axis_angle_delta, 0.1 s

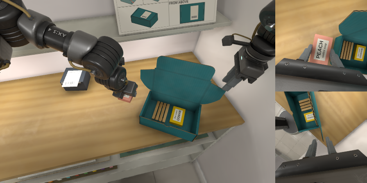R 646 -222 1090, -1 16 -99, 100 2 0, 31. L 563 131 979, 43 1 -90, 2 -100 0, 57. Base. Camera 226 -60 1471, 57 24 -79, 37 -93 -2

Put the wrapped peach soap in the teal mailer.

right position: 0.0 -0.1 0.0
left position: 0.0 -0.2 0.0; rotation: 0.94 -0.33 0.01 0.1; gripper: 5.1
base: 0.0 0.0 0.0
